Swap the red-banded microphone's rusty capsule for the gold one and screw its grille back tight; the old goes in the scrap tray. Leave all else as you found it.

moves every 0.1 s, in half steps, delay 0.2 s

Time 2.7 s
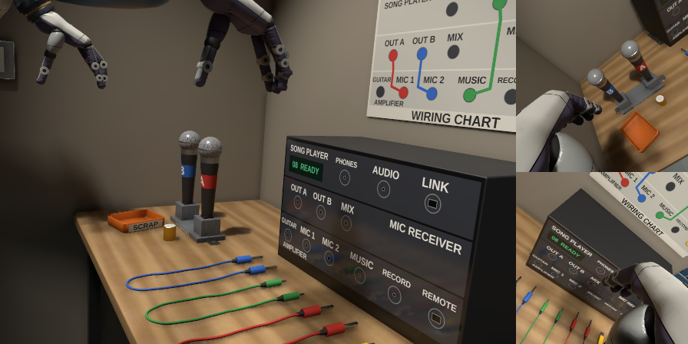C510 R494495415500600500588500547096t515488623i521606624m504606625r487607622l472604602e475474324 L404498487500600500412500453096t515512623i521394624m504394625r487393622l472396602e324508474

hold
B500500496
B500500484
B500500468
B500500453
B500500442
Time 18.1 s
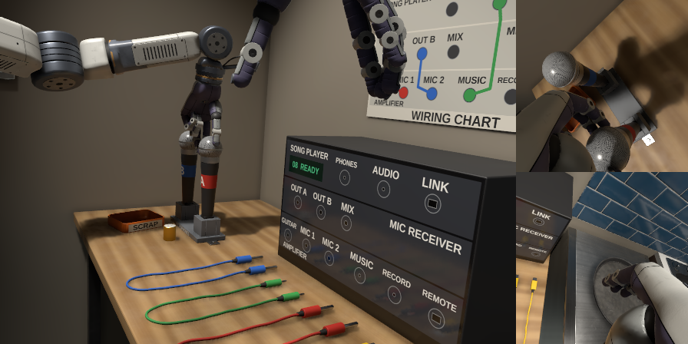C510 R513495346500600500600500504096t515488623i521606624m504606625r487607622l472604602e456474272 L477529495522588459553454429046t515484624i524423626m506423625r490457556l478459551e401490473

L496500495498442501500t500501500i500499500m500499500
L499502498500472500500t500503500i500498500m500498500
Lt500504500i500496500m500496500
Lt500503500
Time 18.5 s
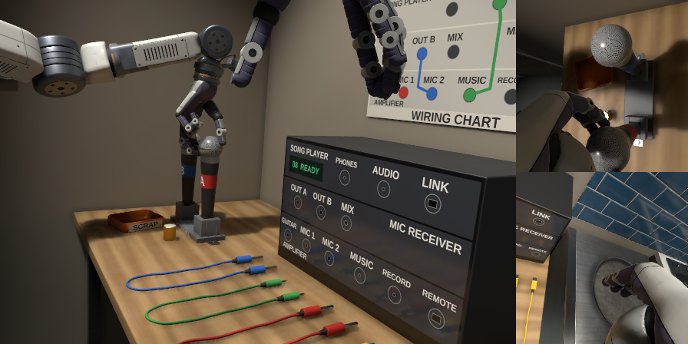C510 R513495346500600500600500504096t515488623i521606624m504606625r487607622l472604602e456474272 L476529494541589478583454469050t515487624i524421625m506422625r490457556l478459551e402493472

hold
Lr500501502l500500503
Lt501500500r500502506l500501503
Lr500501504l501502506
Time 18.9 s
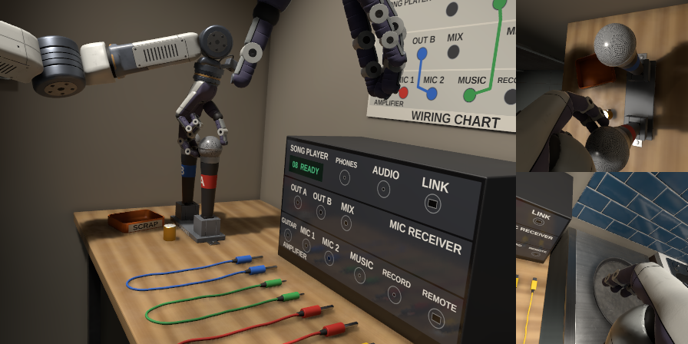C510 R513495346500600500600500504096t515488623i521606624m504606625r487607622l472604602e456474272 L476529495541589478584454470056t515489624i524418625m506419625r490457557l478459551e402493472

Lt500499500l500501504
L502498503500532500500r500500502l500500503e498488504
L506498505500578500500l500500502
L506500505500604500500r500500502
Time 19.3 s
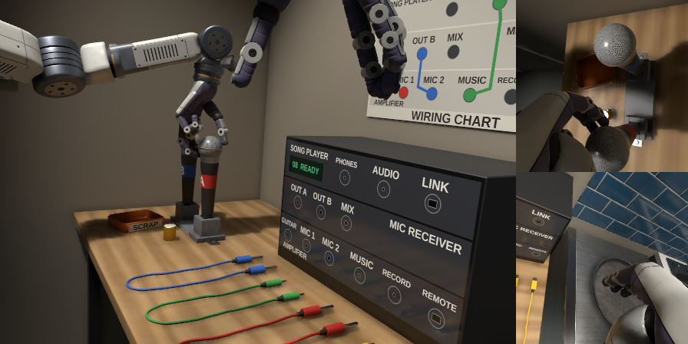C510 R513495346500600500600500504096t515488623i521606624m504606625r487607622l472604602e456474272 L476529494540589476583454467056t515489624i524418625m506418625r490459561l478460557e402493472

L508500504500610500500r500500502
L508498504500612500500r500500502l501500501
L508500501500612500500r500500502
L509500498500610500500
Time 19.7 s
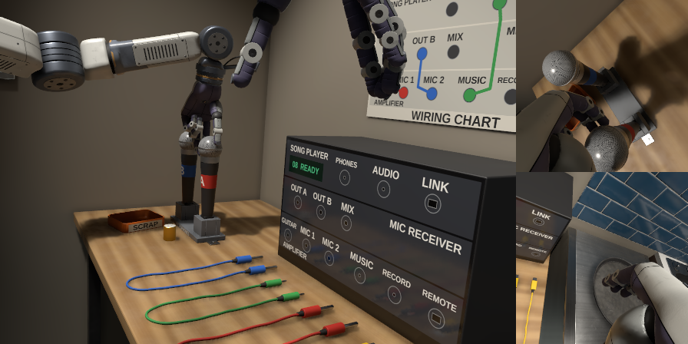C510 R513495346500600500600500504096t515488623i521606624m504606625r487607622l472604602e456474272 L477529495513588455537454420055t515489624i524418625m506418625r490459563l478460558e401490473

L510500497500612500500r500501501l500501501e497490502
L509500496502610499500r500501501
L508500494502610499500
L506500491500612500500
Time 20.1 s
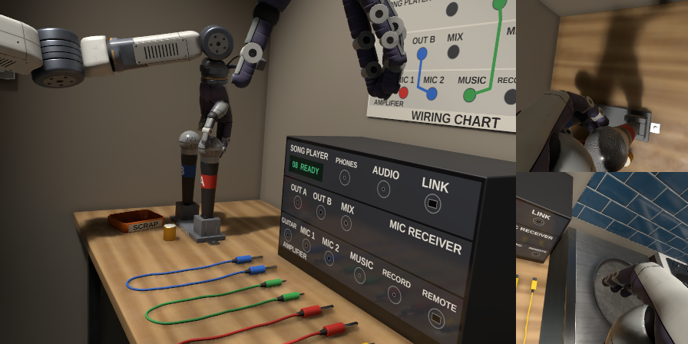C510 R513495346500600500600500504096t515488623i521606624m504606625r487607622l472604602e456474272 L477529495475588460466454418055t515489624i524418625m506418625r490459565l479461559e401488473

L503500490500612500500
L501500492500610500500
L500500490500608500500
L497500490500608500500
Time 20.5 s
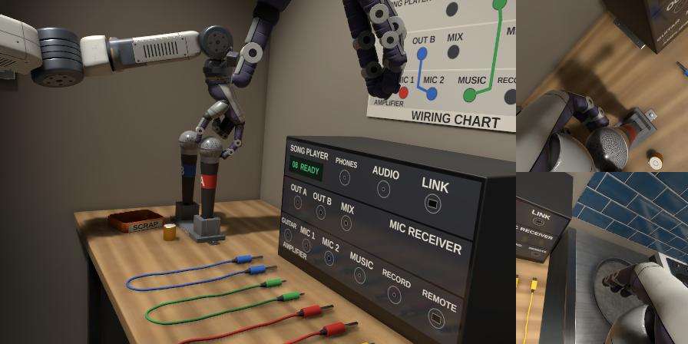C510 R513495346500600500600500504096t515488623i521606624m504606625r487607622l472604602e456474272 L478529494453588496414454479055t515489624i524418625m506418625r490460566l478461560e401488473

L496500491500610500500e497494502
L495500494500610500500
L494500495499612498500
L492500496500610500500
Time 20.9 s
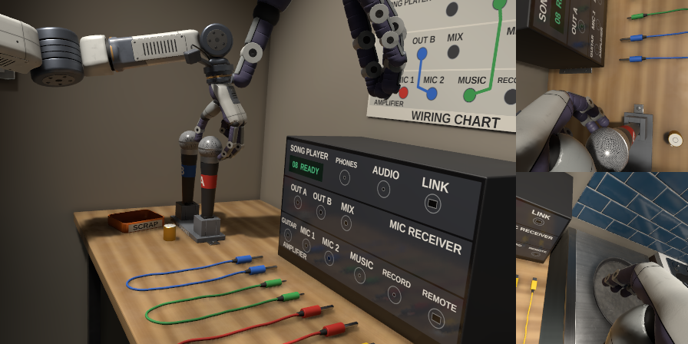C510 R513495346500600500600500504096t515488623i521606624m504606625r487607622l472604602e456474272 L478529493462588528421454541055t515489624i524418625m506418625r490460566l478461560e401488474

L489500498500610500500
L490500500498610501500
L491500502498610501500
L491500502500608500500
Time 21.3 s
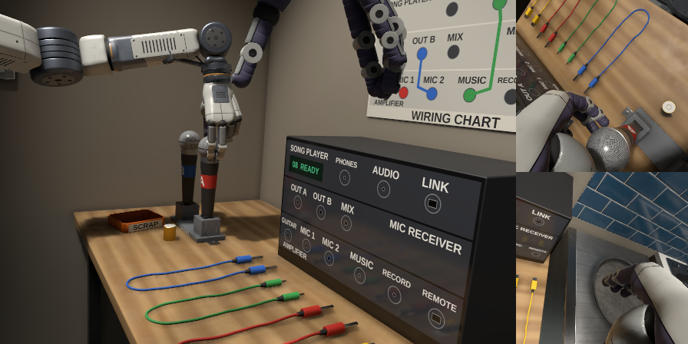C510 R513495346500600500600500504096t515488623i521606624m504606625r487607622l472604602e456474272 L477529493495589546476454586055t515489624i524418625m506418625r490460566l478461560e400488474

L491500504500610500500t500498500i500502500m501502500e497490502
L494500505500580500500t500495500i500505500m501505500
L497500502500540500500
L500502500500514500500t500495500i500505500m500505500
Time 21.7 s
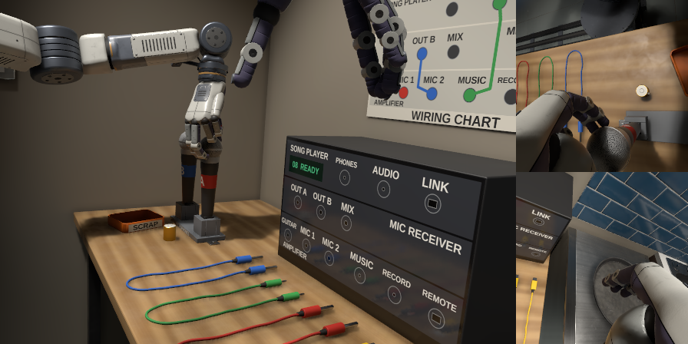C510 R513495346500600500600500504096t515488623i521606624m504606625r487607622l472604602e456474272 L476529494530589536544454577054t515488625i524419625m506419625r490460566l478461560e400487474

Lt500491499i499504500m500504499
Lt502477495i499510498m499510497r500500498l501499498
Lt503464490i498516497m499515495r500500497
Lt503463489i498517496m499516495l501499497
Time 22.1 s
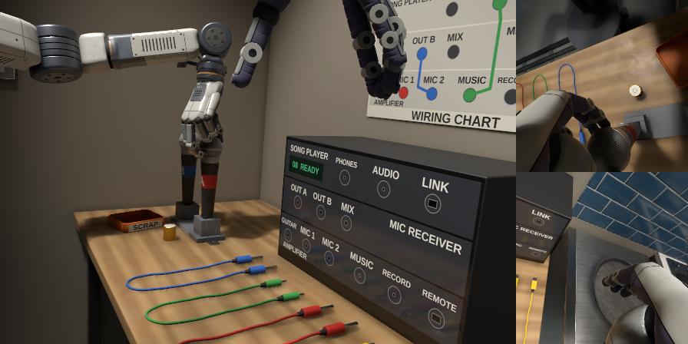C510 R513495346500600500600500504096t515488623i521606624m504606625r487607622l472604602e456474272 L476529493534589532553454572048t515486625i524423626m507423625r490460566l478461560e400486474

Lt503465490i498518496m500518495r500500497
L502500499500474500500t503467491m500517495r500500497l500500498
L505500496500440500500t502471492i499516497m500515496l500500498
L509500496500414500500t502475494i499513498m500512497r500500497l500500498
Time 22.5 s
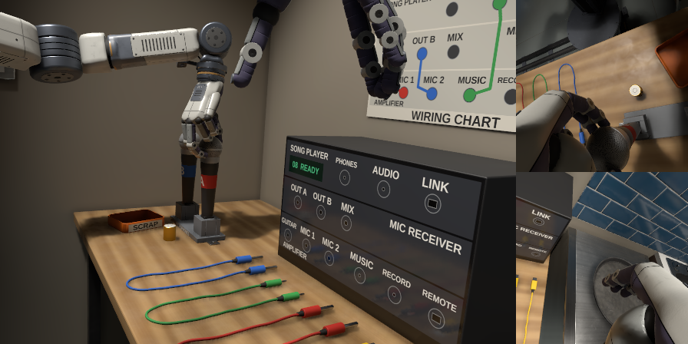C510 R513495346500600500600500504096t515488623i521606624m504606625r487607622l472604602e456474272 L476529494533588533551454573045t515483624i524423625m506423625r490460562l479460557e400486474

L509500496500398500500t502479496i498511499m500510498l500499498
L509500498500390500500t502482497i498509499m500509498r500499497l500499498
L510500500500390500500t502485498i498508499m500508499l500499498
L510500503500388500500t502486498i499507499m500507499r500499498l500499498e498496501
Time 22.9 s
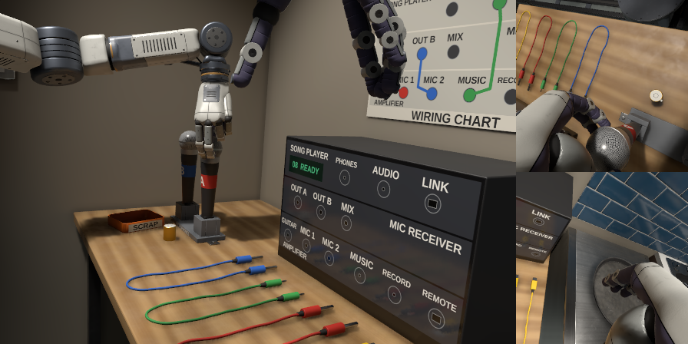C510 R513495346500600500600500504096t515488623i521606624m504606625r487607622l472604602e456474272 L477529493505588546495454589046t514484624i524423626m506423625r490460559l479460554e401488474

L509500506500388500500t501484498i499508499l500499498
L508498507500390500500t502480497i499509499m500509498r500499499
L506500508502388499500t502477496i499511498m500511497
L503500508502388499500r499498499
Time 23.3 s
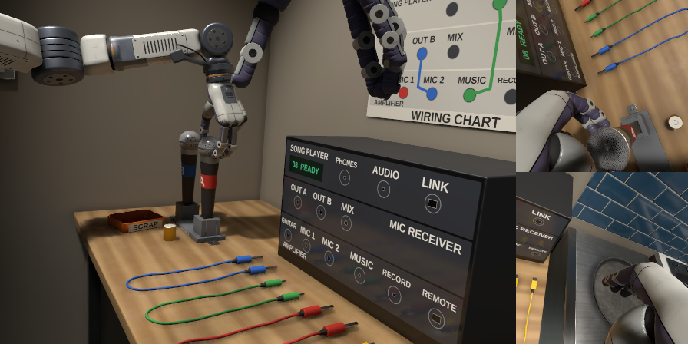C510 R513495346500600500600500504096t515488623i521606624m504606625r487607622l472604602e456474272 L478529494469588535431454556047t515485624i524423626m506423625r490459557l478458551e401487474

L502500509500388500500t502478496
L500500510500388500500t502479496m500510497
L499500508500388500500
L496500508500388500500e498498501
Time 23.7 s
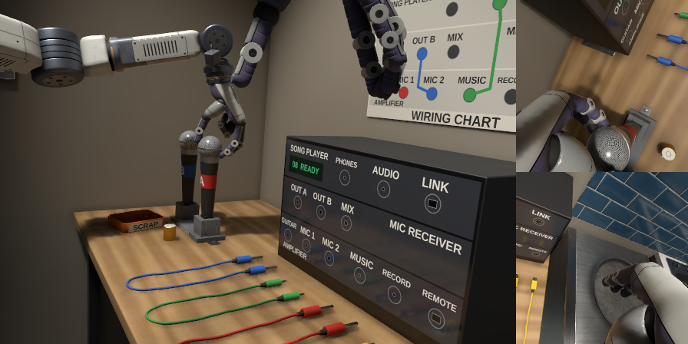C510 R513495346500600500600500504096t515488623i521606624m504606625r487607622l472604602e456474272 L478529494454588495414454478046t514484624i524424625m506423625r490457556l478458551e401488473

L495500506500388500500e500492503
L492500506501388502500e500498500
L492500506501388502500t503478496
L492500503500390500500
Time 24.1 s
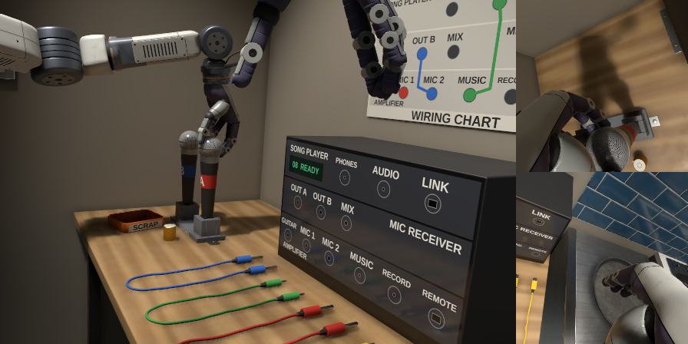C510 R513495346500600500600500504096t515488623i521606624m504606625r487607622l472604602e456474272 L477529495469588466451454426046t514484624i524424625m506423625r490457556l478458551e401488474

L491500502500390500500
L492500499500388500500
L492500496500388500500
L491500494500390500500e506506498
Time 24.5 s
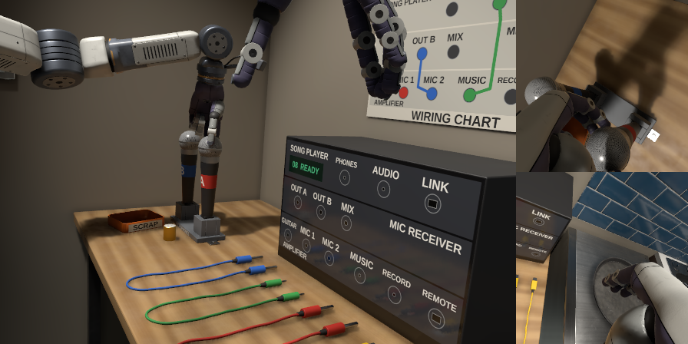C510 R513495346500600500600500504096t515488623i521606624m504606625r487607622l472604602e456474272 L477528495504589454522454414046t515484624i524424625m506423625r490457556l478458551e401489473

L492500493498390501500t502480496i498510498e505506496
L495500494498412501500t501491499i499504499m500504499e505506496
L498500497500446500500t500501500i500499500m500499500
L499500498500474500500t500503500i500497500m500497500
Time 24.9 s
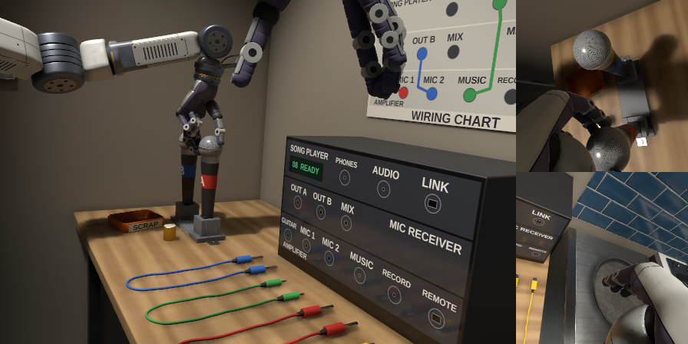C510 R513495346500600500600500504096t515488623i521606624m504606625r487607622l472604602e456474272 L476528494538589473580454461047t515485624i524423625m506423625r490457556l478458551e402491473

Lt500504500i500496500m500496500
Lt500503500
hold
Li500499500r500502502l500501502
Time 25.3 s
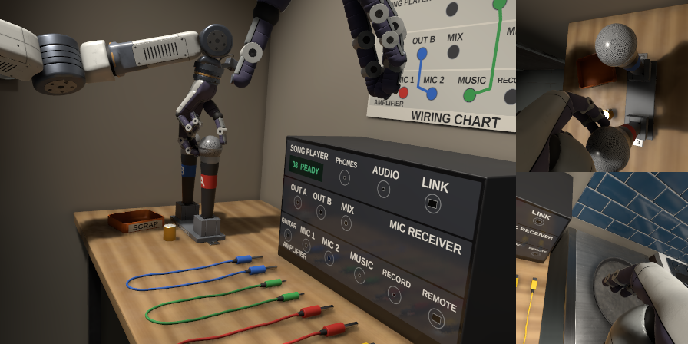C510 R513495346500600500600500504096t515488623i521606624m504606625r487607622l472604602e456474272 L476528494541589478584454470054t514489624i524419625m506419625r490457556l478458551e402492473

Lr500501504l500501503
Lt501499500r500502507l501502506
Ll501501504
L501500502500508500500r500500504l500500503
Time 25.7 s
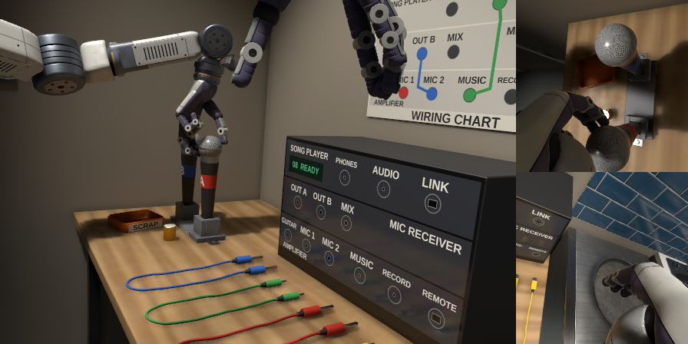C510 R513495346500600500600500504096t515488623i521606624m504606625r487607622l472604602e456474272 L476528494541589477584454470056t515489624i524418625m506418625r490459560l478460554e402492472

L504500505500546500500r500500502l500500502
L506500505500588500500r500500502
L508500507500610500500
L509500506500614500500r500500502l501500501
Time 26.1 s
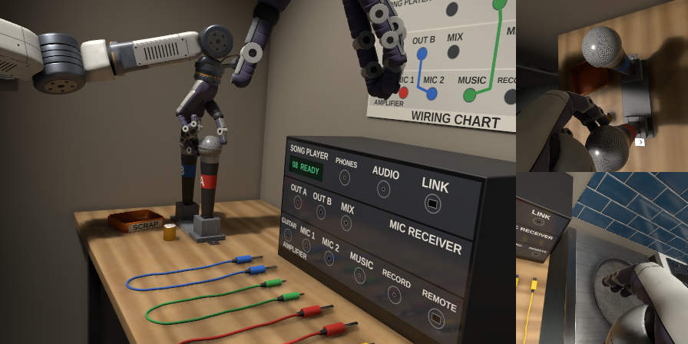C510 R513495346500600500600500504096t515488623i521606624m504606625r487607622l472604602e456474272 L477529495531588465569454444055t515488625i524418625m506418625r490459564l478460558e402491473

L510500503500614500500
L510500500502614499500r500501501e492486506
L509500498502614499500l500501501
L506500495500614500500
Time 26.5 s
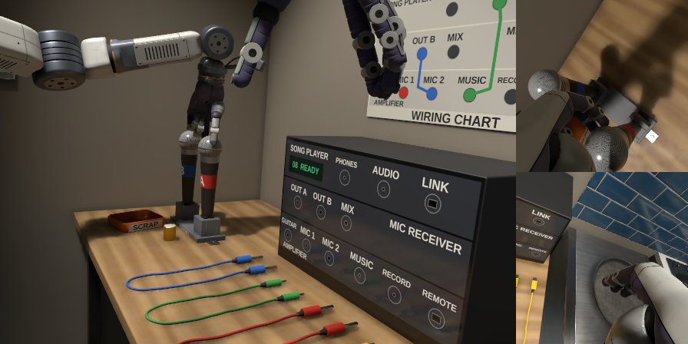C510 R513495346500600500600500504096t515488623i521606624m504606625r487607622l472604602e456474272 L477529495494588454503454411055t515488625i524418625m506418625r490459566l479460559e401488473

L507500492500616500500
L507500492500612500500
L506500491500612500500
L503500490500614500500
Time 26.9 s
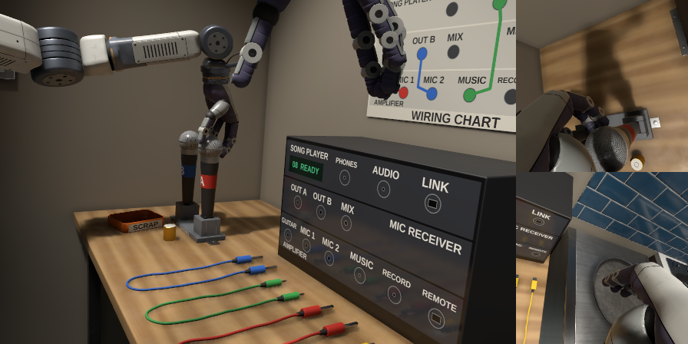C510 R513495346500600500600500504096t515488623i521606624m504606625r487607622l472604602e456474272 L478529495464589470442454432055t515488625i524418625m506418625r490460566l478461560e401488474

L500500490500614500500
L498500491499614498500
L498500491499614498500e497494502
L494500492500614500500
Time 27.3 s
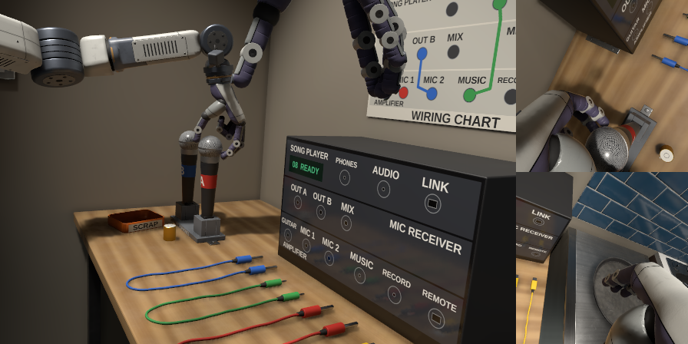C510 R513495346500600500600500504096t515488623i521606624m504606625r487607622l472604602e456474272 L478528494454588507411454499055t515488625i524418625m506418625r490460566l478461560e401488473

L492500493500614500500
L491500494500614500500
L490500497500614500500
L490500500500612500500
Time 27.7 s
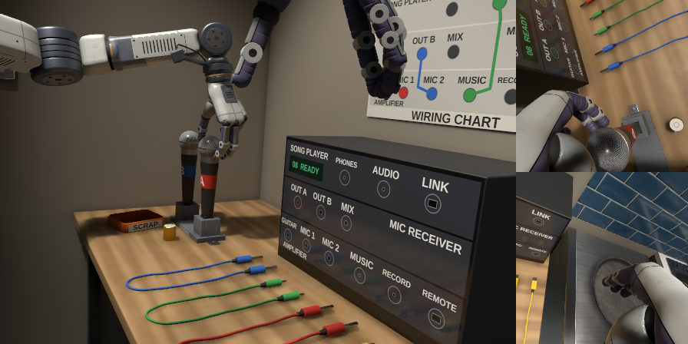C510 R513495346500600500600500504096t515488623i521606624m504606625r487607622l472604602e456474272 L477529493480589542449454572055t515488625i524418625m506418625r490460566l478461560e401488474

L491500502500614500500
L491500502500608500500t500495500i499505500m500505500
L494500502498570501500
L498500501498530501500t500495500i500505500m500505500
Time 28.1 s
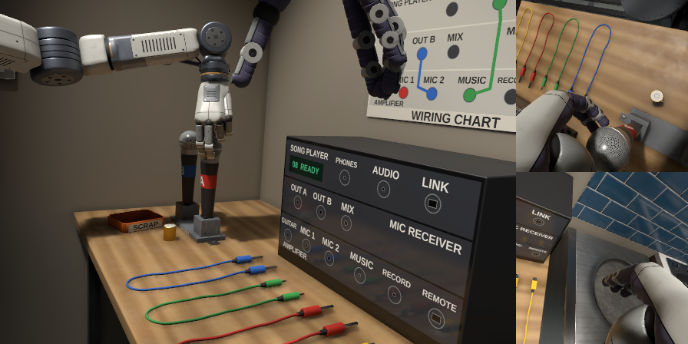C510 R513495346500600500600500504096t515488623i521606624m504606625r487607622l472604602e456474272 L477528493514588545511454588055t515488625i524418625m506419625r490460566l478461560e400488474

L501500502500510500500t500495500i500502500m500502500
Lt501480497i499509499m500508498r500499498l501499498
L500500500t502467491i498515497m500515495r500500497
Lt503463489i498518496m499517494l501499497
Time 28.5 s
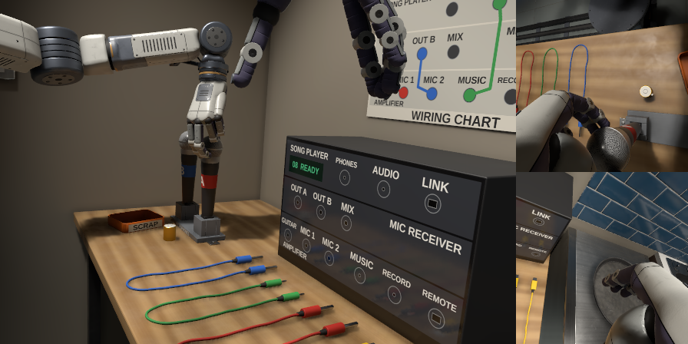C510 R513495346500600500600500504096t515488623i521606624m504606625r487607622l472604602e456474272 L477528493524589540531454583049t515486625i524422625m506422625r490460566l478461560e401487474

Lt503464489i498520496m499519494r500500497
L502500499500492500500t503466490m500518495r500500497l501500498
L503500498500460500500t502469492i499518497m500517496r500500497l500500498e498496501
L506498498500428500500t501473494i499515498m500514497r500500497l500500498
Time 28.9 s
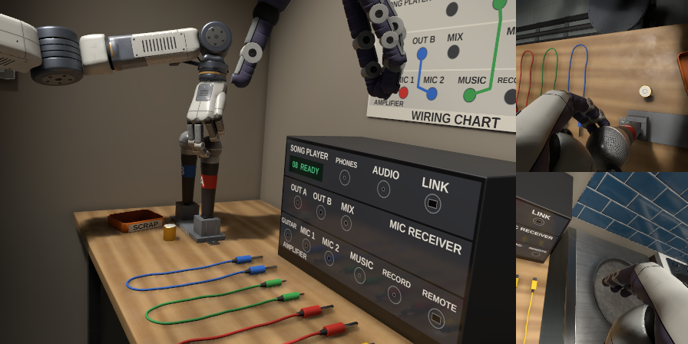C510 R513495346500600500600500504096t515488623i521606624m504606625r487607622l472604602e456474272 L477528493522589541529454584045t515483624i524423625m506423625r490460562l479460556e401487474

L509498498500406500500t501478495i499512498m500511497l500500498
L510498500500396500500t501483497i498509499m500509498r500499497l500499498
L510498503500388500500t501487498i498507499m500507498l500499498
L510498503500388500500t501489498i499506499m500506498r500499498l500499498
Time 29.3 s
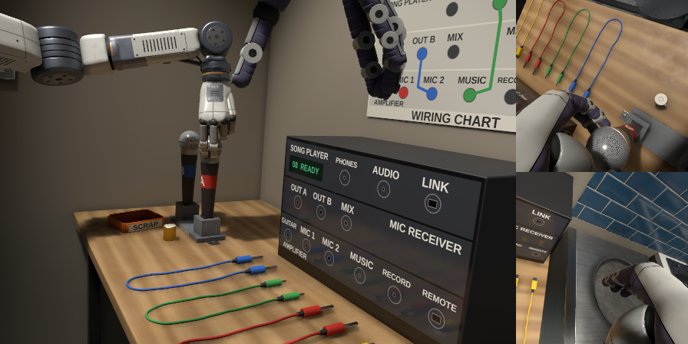C510 R513495346500600500600500504096t515488623i521606624m504606625r487607622l472604602e456474272 L477528493493589546473454584046t515484624i524423626m506423625r490460559l479460553e401488474

L508498504500388500500t501487498i499507499m500507498r500499498l500499498e497492502
L506496505502390499500t502482497i499510499m500510498e495492504
L504496509502388499500t502475495i499513498m500513497r500499499
L502496509502388499500t503472493i498515497m500514496r500498499
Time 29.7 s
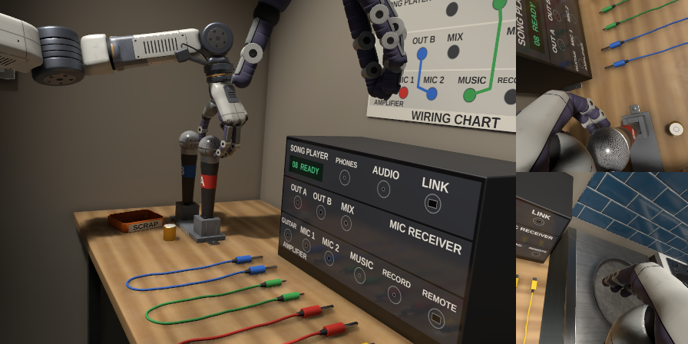C510 R513495346500600500600500504096t515488623i521606624m504606625r487607622l472604602e456474272 L478528494464589529424454545047t515484624i524423625m506423625r490459557l478458551e401487474

L502498509500388500500t502473494i498514497
L499498508500388500500t502475495m500513497
L496496508500388500500t502476495i498513498
L495496506500390500500t502477495i498512498m500512497
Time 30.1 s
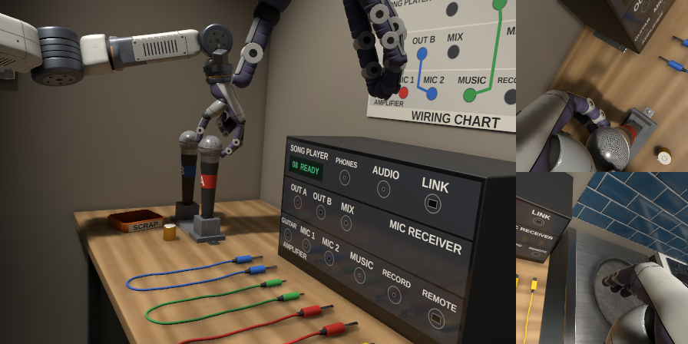C510 R513495346500600500600500504096t515488623i521606624m504606625r487607622l472604602e456474272 L478528494454589493415454473046t515484624i524423625m506423625r490457556l478458551e401488474

L495496506500388500500t502479496i499511498m500511497
L494496505501390502500t502480496m500510497e502494499
L490498503501388502500t502481496i499510498e503494500
L490496500500388500500
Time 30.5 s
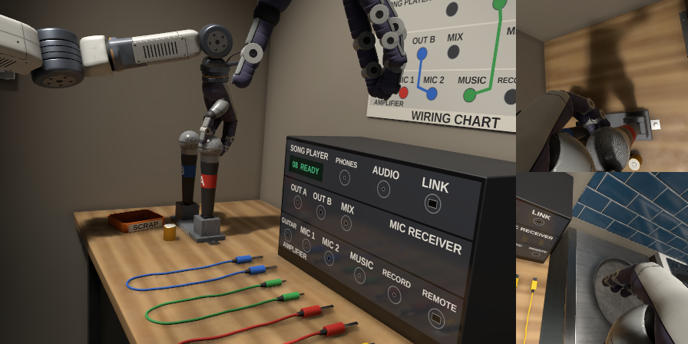C510 R513495346500600500600500504096t515488623i521606624m504606625r487607622l472604602e456474272 L477528495474589461463454419046t515484624i524423625m506423625r490457556l478458551e401488474

L490498500500388500500
L492498499500388500500t502478496i498512498m500512497
L492496496500388500500t503475495i498513498m500513497
L492496493498394501500t503474495i498514498
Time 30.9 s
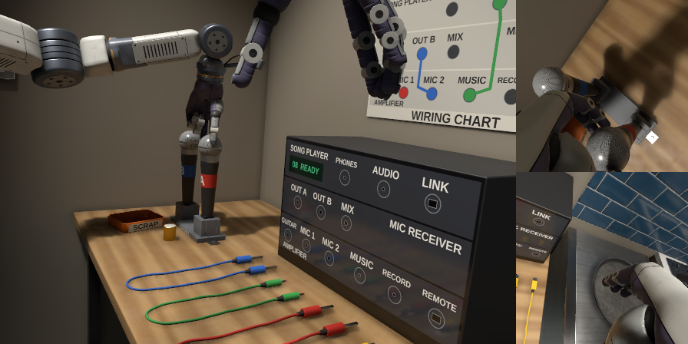C510 R513495346500600500600500504096t515488623i521606624m504606625r487607622l472604602e456474272 L477528495516589457543454422046t515484624i524423625m506423625r490457556l478458551e401489473

L494498495498412501500t502474494
L496498495500434500500e502504499
L498500497500464500500t501475495i498513498
L500500500500488500500t501476495m500512497
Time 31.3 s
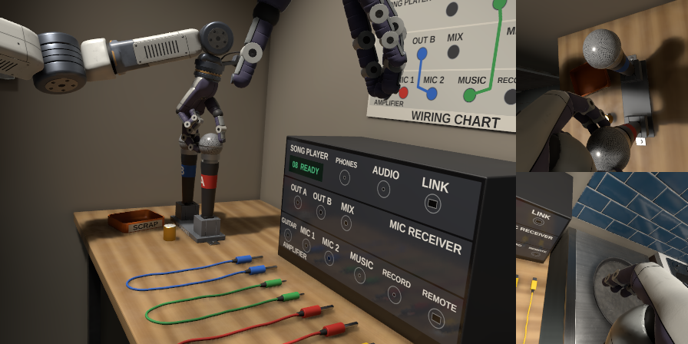C510 R513495346500600500600500504096t515488623i521606624m504606625r487607622l472604602e456474272 L476527494539589476582454466046t516484624i524423625m507423625r490457556l478458551e402491472

Lt501477495i498512498
L500500500t501478496m500511497
L500494500t501479496i499511498m500510497
L500472500t501480496e498470507
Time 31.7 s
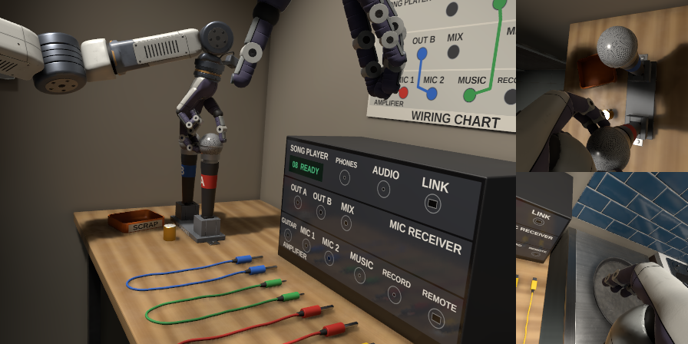C510 R513495346500600500600500504096t515488623i521606624m504606625r487607622l472604602e456474272 L476527494541589478584454471046t516484624i524423625m506423625r490457556l478458551e402491472

L499450498500502500500e496448511
L490438493500506500500e488442514
L477448482500516500500e466450518
L456490471500536500500t501477495i498511498m500510497e439474525
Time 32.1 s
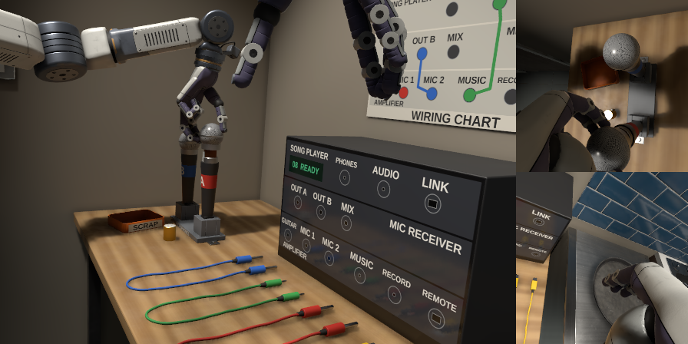C510 R513495346500600500600500504096t515488623i521606624m504606625r487607622l472604602e456474272 L476520494540589477584454469046t516484624i524423625m506423625r490457556l478458551e402485474

L440538460498552501500
L439570458498554501500
L447588462497552500500t501476495i499512498m500511497
L454594465499548498500i499513498m500512497
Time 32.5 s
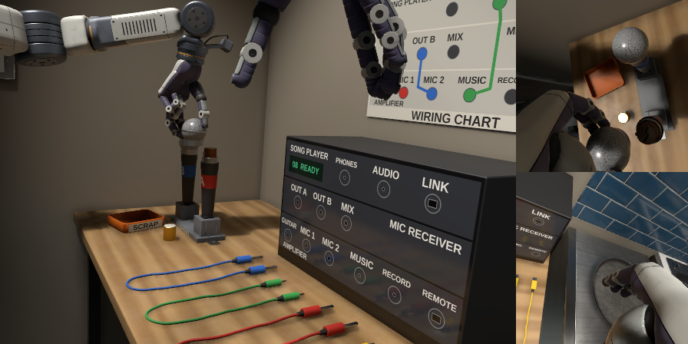C510 R513495346500600500600500504096t515488623i521606624m504606625r487607622l472604602e456474272 L464524485530589466569455443046t516484624i524423625m506423625r490457556l478458551e386480479

L456598465500548500500
L458596467500548500500
L457596470500546500500i498512498
L456598468500546500500
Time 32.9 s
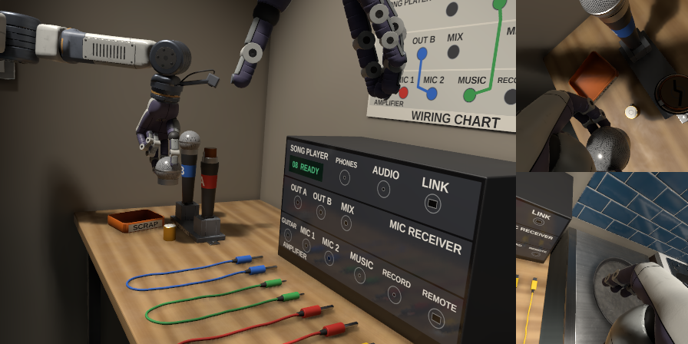C510 R513495346500600500600500504096t515488623i521606624m504606625r487607622l472604602e456474272 L455542478518589457547454425046t516484624i524423625m507423625r490457556l478458551e377479481

L460594470500542500500
L469584476500534500500
L481570484500522500500
L491552492
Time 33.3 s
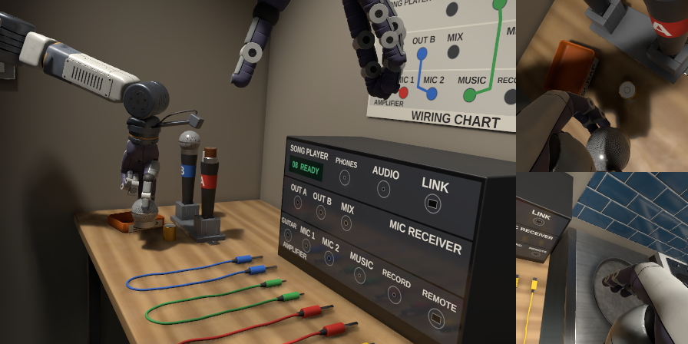C510 R513495346500600500600500504096t515488623i521606624m504606625r487607622l472604602e456474272 L446563471503589454521454414046t516484624i524423625m507423625r490457556l478458551e372479481

L499536498t501484498i499508499m500508499
L501520502t500495500i500502500m500502500
Lt500501500i500499500m500499500
L500502500t500503500i500496500m500496500
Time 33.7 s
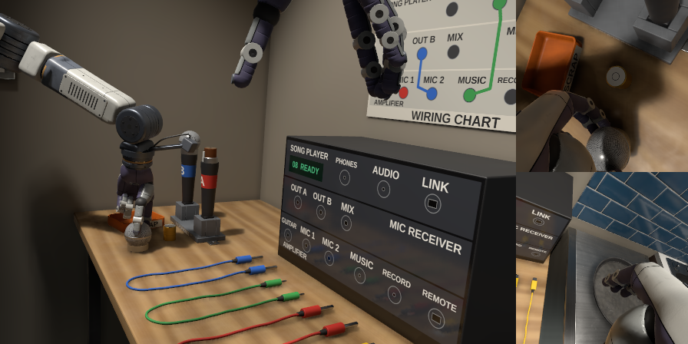C510 R513495346500600500600500504096t515488623i521606624m504606625r487607622l472604602e456474272 L444573470500589453515454412047t515485625i524423625m507423625r490457556l478458551e373482481

Lt500505500i500494500m500494500
Lt500505500i500494500m500494500r500501502l500501501
Lt500503500i500497500m500497500r500502506l501502505
L500494503t500503500i499496500m500496500r500502504l500502504
